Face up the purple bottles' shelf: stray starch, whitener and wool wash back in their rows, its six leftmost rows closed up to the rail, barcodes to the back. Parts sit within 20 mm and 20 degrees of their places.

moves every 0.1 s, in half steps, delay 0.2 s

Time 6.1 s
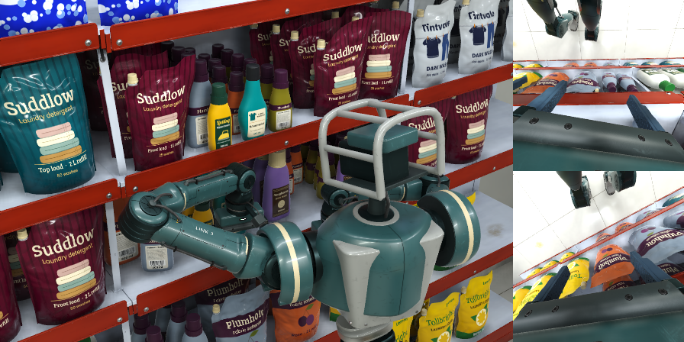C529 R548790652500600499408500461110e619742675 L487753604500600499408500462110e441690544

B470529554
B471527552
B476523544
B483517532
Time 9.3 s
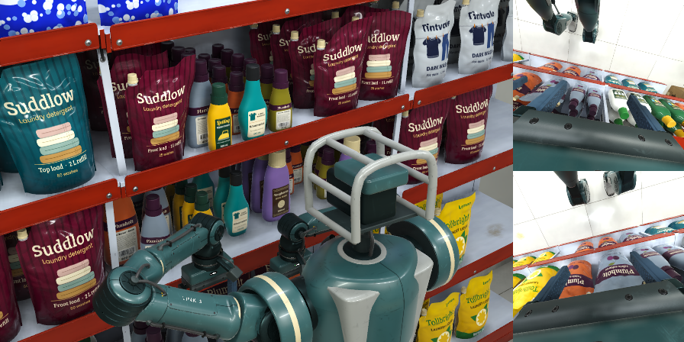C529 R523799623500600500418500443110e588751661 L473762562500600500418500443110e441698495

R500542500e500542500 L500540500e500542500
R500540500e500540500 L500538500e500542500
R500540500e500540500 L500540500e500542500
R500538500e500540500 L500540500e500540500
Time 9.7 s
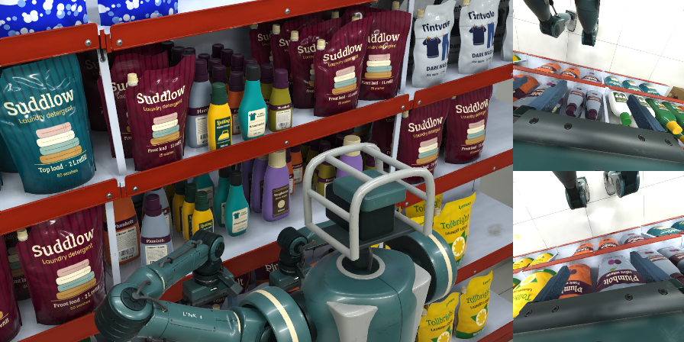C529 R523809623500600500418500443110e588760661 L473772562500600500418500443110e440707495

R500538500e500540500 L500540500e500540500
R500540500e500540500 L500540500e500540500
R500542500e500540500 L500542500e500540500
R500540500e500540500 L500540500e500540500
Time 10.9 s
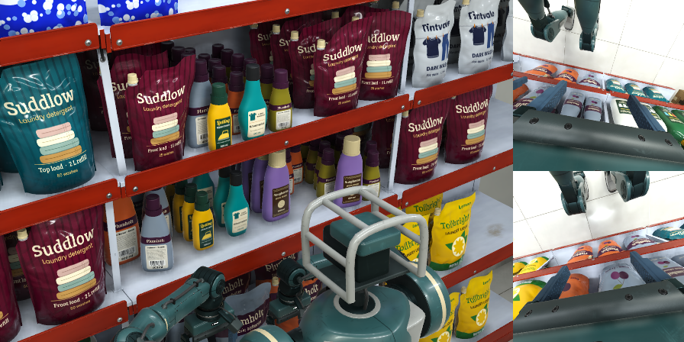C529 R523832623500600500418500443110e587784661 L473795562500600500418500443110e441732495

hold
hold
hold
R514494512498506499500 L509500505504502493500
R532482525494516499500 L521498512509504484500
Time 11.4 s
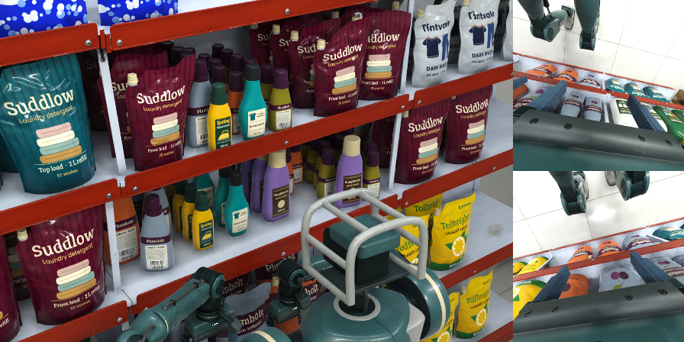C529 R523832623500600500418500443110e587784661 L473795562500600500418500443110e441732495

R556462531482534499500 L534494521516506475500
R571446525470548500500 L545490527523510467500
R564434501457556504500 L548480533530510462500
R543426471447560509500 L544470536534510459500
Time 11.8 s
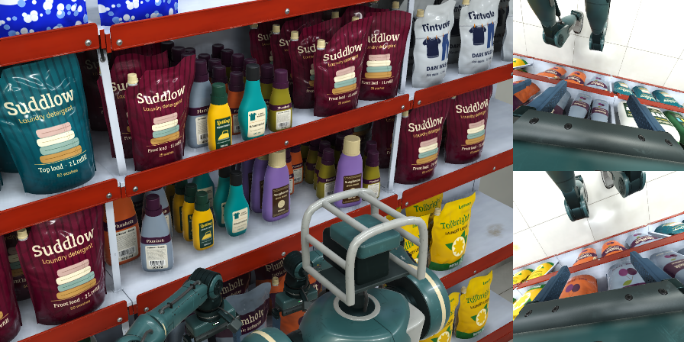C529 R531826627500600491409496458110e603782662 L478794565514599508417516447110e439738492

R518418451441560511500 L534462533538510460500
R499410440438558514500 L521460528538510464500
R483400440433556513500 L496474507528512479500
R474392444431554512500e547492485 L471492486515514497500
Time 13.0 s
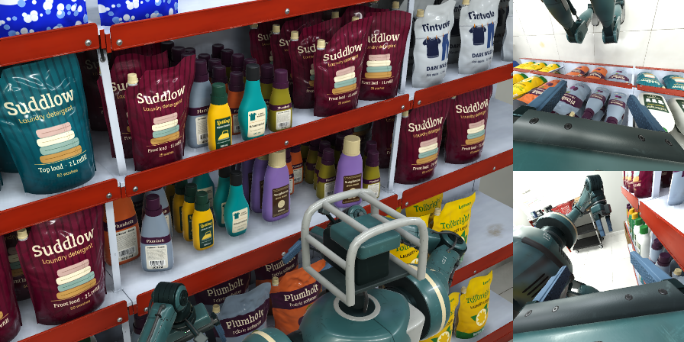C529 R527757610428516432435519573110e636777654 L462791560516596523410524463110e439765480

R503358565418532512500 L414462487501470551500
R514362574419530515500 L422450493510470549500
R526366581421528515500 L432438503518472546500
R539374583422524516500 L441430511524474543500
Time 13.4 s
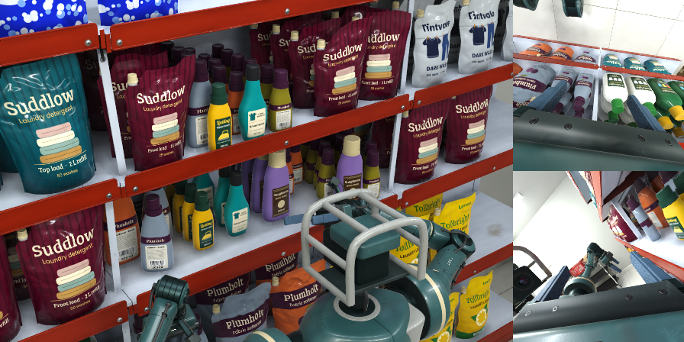C529 R526726622414477455450557566110e641774651 L443785557477595520417492445110e439764480

R548390579427520517500 L455428519529480539500
R554404571431518517500 L469430524530486533500
R563412564433516518500 L479428530534492530500
R576416560429514520500 L488422534536498529500
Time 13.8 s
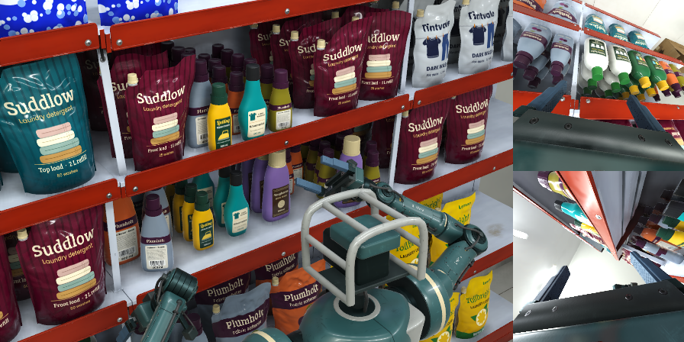C529 R535702639413452490452580535110e649765646 L432770560447579530432481430110e439760480

R586424555424510522460 L496418541537502528460
R589442542419508522460 L505414544537506528460e499480506
R577468534418504521460 L515414547538510526460e501478507
R555500524419500519462 L523418549537514525460
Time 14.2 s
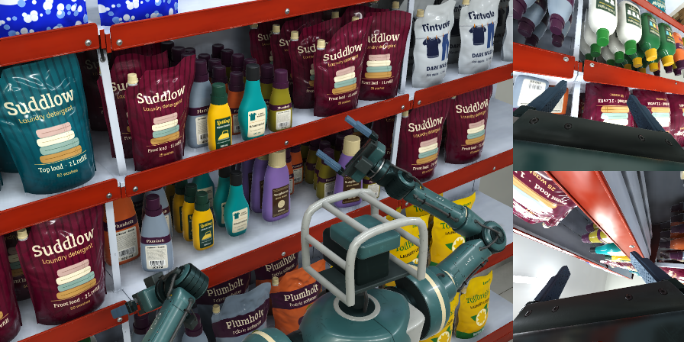C529 R551685652421444526441581495102e656760638 L430753567432557547436487424105e440755481

R530528524420500517500 L532418550535516524500
R504556525420502517500 L539422549532518520500
R481578526420506517500 L544426549531520519500
R464596524421510518500 L549430548527520517500
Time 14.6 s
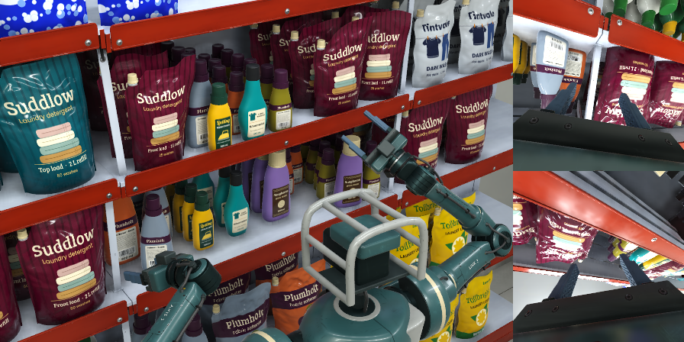C529 R561687657428460557432556453066e656758638 L435735578430529565431494428069e441748482

R457602520429512518500 L554438548524520515500
R459594512441516515500 L551448544521518512500
R469576503457516513500 L543462538517514507500e503468520
R478552499470512509500 L529476525511510504500
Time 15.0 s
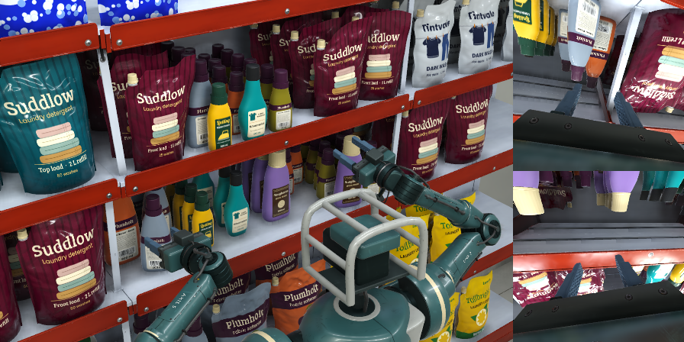C529 R554707662436488576423516438060e646752646 L446721588438508578421498438060e443738485

R489530499483508506500 L519488515505506503500
R494512499 L509494505
R498504499
hold
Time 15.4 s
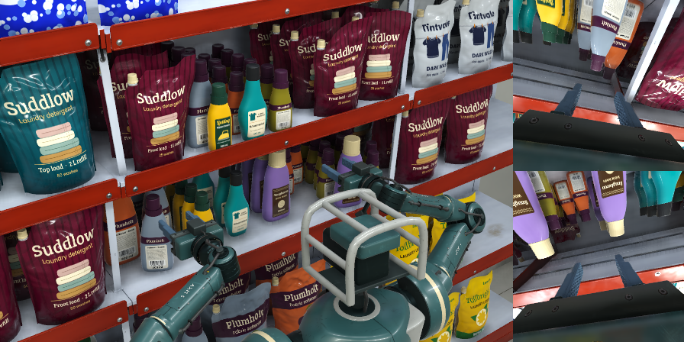C529 R550716661443500582418500443060e640749649 L452717593443500582418500443060e443735487

hold
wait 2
R502498501
hold
hold
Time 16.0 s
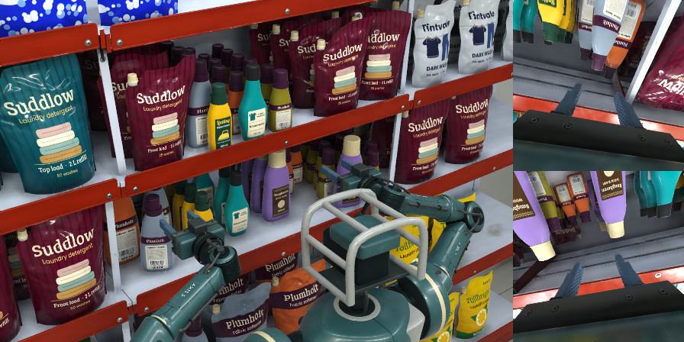C529 R550717661443500582418500443060e640750649 L452716593443500582418500443060e443735487

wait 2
Le490510510
Le482516520
L499502502e479518521
Le482518520
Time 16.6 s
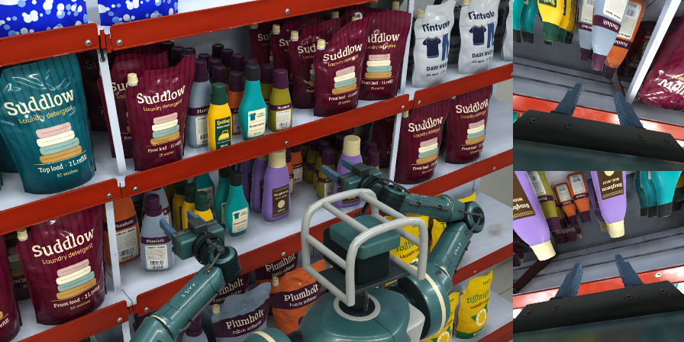C529 R550716661443500582418500443060e641750649 L452716593443500582418500443060e441737489

L502500501e484516521
Le484516521
Le486514517
L500500500500502500500e488516514
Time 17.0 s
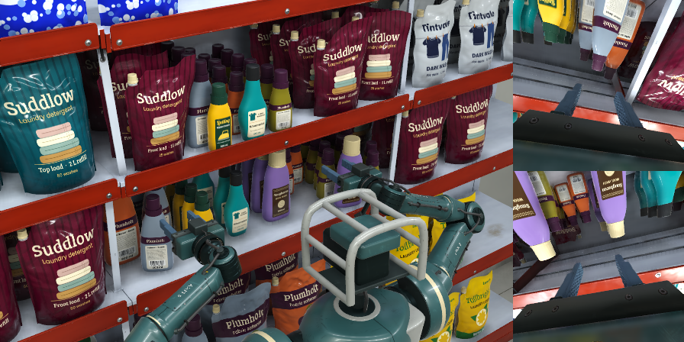C529 R550716661443500582418500443060e641750649 L452716593443500582418500443060e437740494

Le492512510
hold
hold
hold
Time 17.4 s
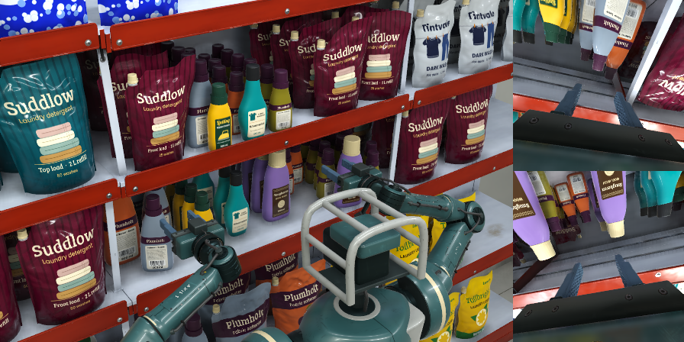C529 R550717661443500582418500443060e641750649 L452717593443500582418500443060e436742496

R496500500 L499500502
R482504495 L495502513
R463508489 L488506525501498498500
R432514478500498500500 L477514546
R405520470498498499505 L468518562500500500506
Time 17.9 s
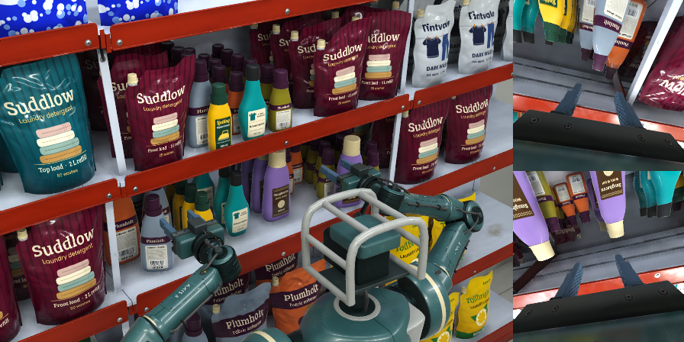C529 R548717661443500582418500443060e636748651 L451717595443500582418500443060e436742497

R385524464498498499500 L465518563
R377526462500498500500e361458519 L470514554
R378526460e363464504 L479510538502500501500
R378524460500498500500e367474493 L487506523
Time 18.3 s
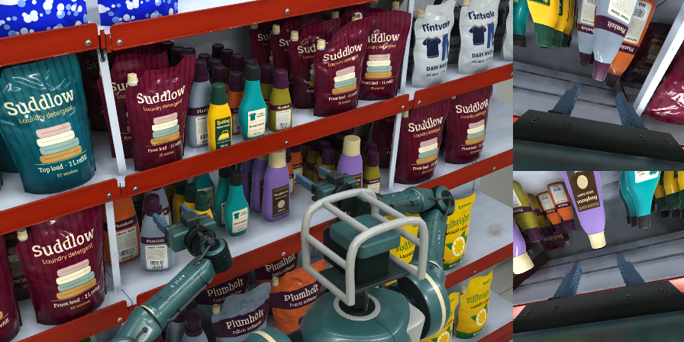C529 R527721654442501581419500442065e610739657 L444720607443501582418500443066e434740504

R376526459e370482483 L494504510
R376526459500498500500e375490474
R378526460500496500500e383498467
R382526462e393502462
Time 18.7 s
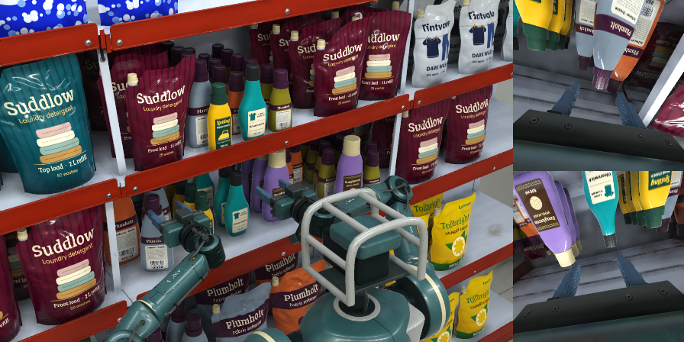C529 R500727646442501581419500442065e581735654 L442721611443500582418500443066e434740506

R398522466e409504461
R415518471e430506466
R442512481
R465508490500498500500
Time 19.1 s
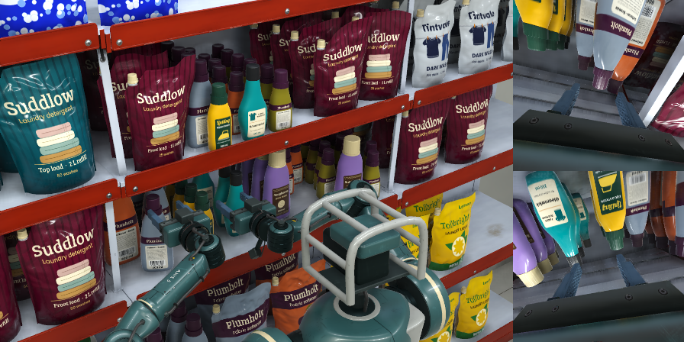C529 R477732638441501581419500441065e561735646 L442721611443500582418500443066e434740506

R484502496
hold
hold
hold
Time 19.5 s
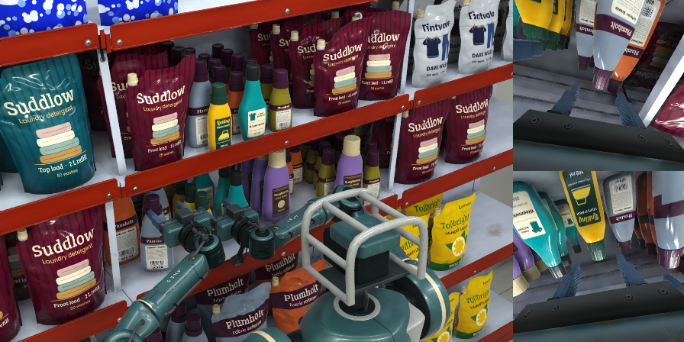C529 R470733635440500580420500440065e557736643 L442721611443500582418500443066e434740506

R493498512
R484496525
R476494539
R469494547
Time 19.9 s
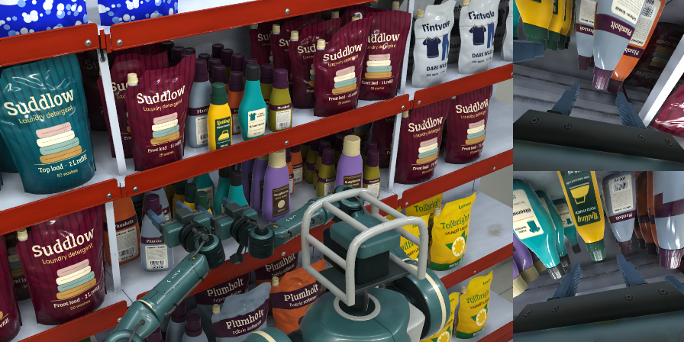C529 R468733638440500580420500440065e558737644 L442721611443500582418500443066e434740506

R471496544e503504504
R476498535503498499500e502500501
R483498523
R490500515500500500500
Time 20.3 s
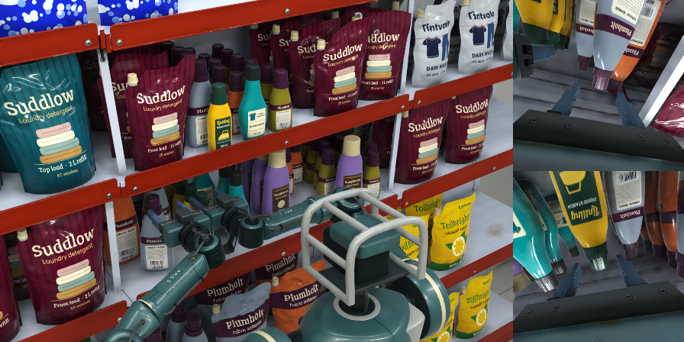C529 R462732647440500580420500440065e558738645 L442721611443500582418500443066e434740506

hold
hold
R500500500500500500460
R500500500500500500460
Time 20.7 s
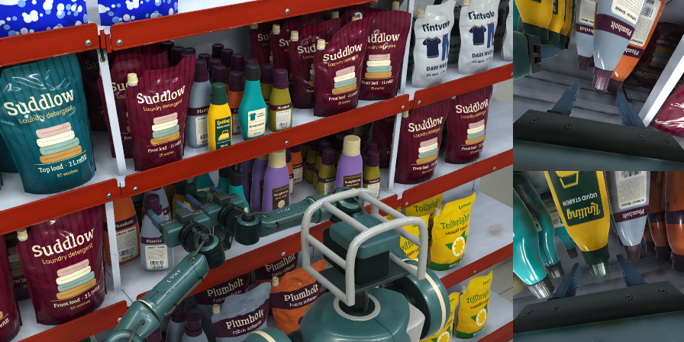C529 R461732649440500580420500440065e558738645 L442721611443500582418500443066e434740506

R500500500500500500460
R500500500500500500460
R500500500500500500460
R500500500500500500462
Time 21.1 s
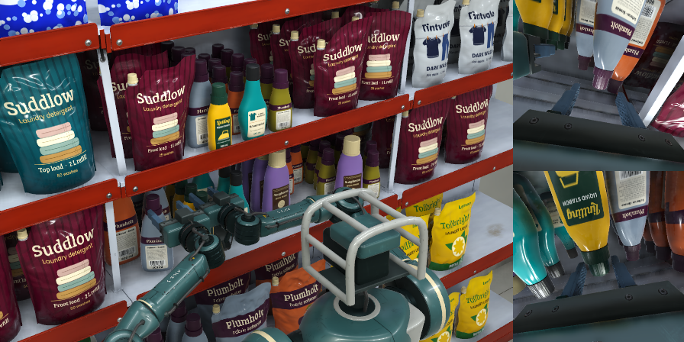C529 R461732649440500580420500440038e558738645 L442721611443500582418500443066e434740506

hold
hold
hold
hold
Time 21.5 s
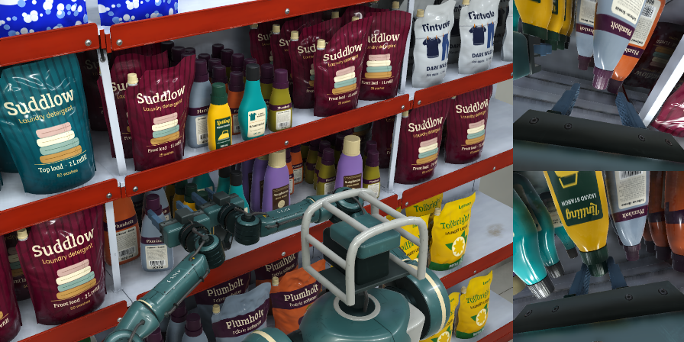C529 R461732649440500580420500440031e558738645 L442721611443500582418500443066e434740506

R501486498
R504472493 L498500499
R513464480
R524468470 L499498497
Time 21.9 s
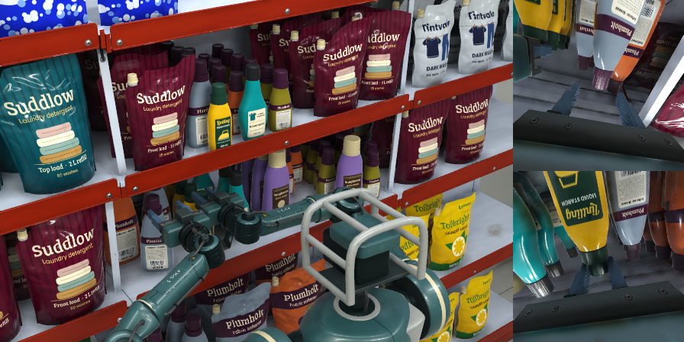C529 R461729648440501580420500440031e558737644 L442721611443500582418500443066e434740506

R534478471
R544490483e525486509
R564498508e550492525
R587500532e577500543
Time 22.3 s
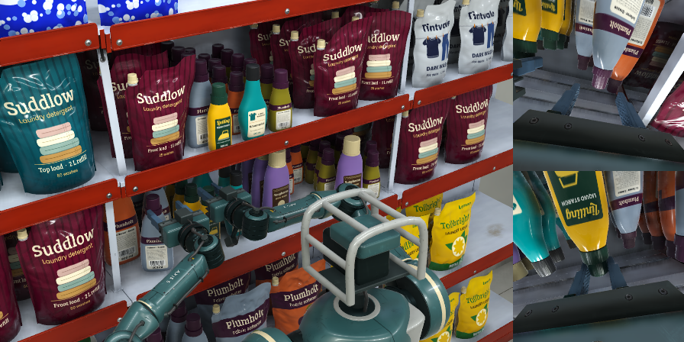C529 R468725643440500580420501440031e561734645 L442721611443500582418500443066e434740506

R603502553500502500500e598510550
R607502566e611518548
R606502572500502500500e619524541
R605500574e624530532
